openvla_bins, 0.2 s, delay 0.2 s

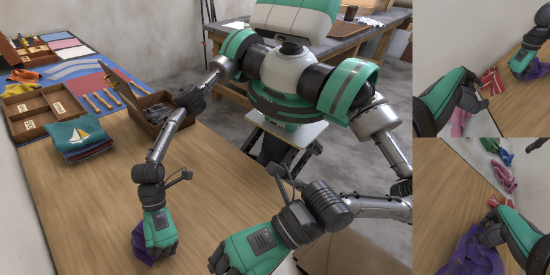R -110 298 625, -16 78 61, 47 60 -64, 0, tips 15 36 123, 16 58 124, 6 43 69, -10 41 61, -22 40 56. L 38 247 450, -29 73 62, 88 -6 48, 21, tips 15 -23 124, 15 -73 126, 6 -44 74, -10 -40 66, -22 -39 60. Base. Camera 641, 0 -78 -63

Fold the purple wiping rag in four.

128 128 128 128 128 128 0 130 143 122 131 114 121 128 128 127 128 128 127 128 128 126 128 128 128 128 128 128 55 128 128 128 128 128 128 128 128 128 128 128 128 128 128 128 128 128 128
